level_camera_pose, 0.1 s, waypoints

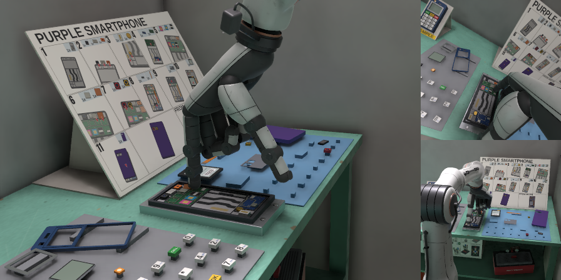R 21 277 700, 18 96 -20, -78 27 57, 100, tips 21 -16 175, 21 148 176, 9 62 106, -14 57 94, -30 55 85. Base. Camera 1098, -2 30 95, 100 5 0
R505569425518596480422527557100t500500500i500500500m500500500r500500500l500500500 B500500500

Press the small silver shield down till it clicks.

R506568425517597481422525557100t500501500r500501500l501500500
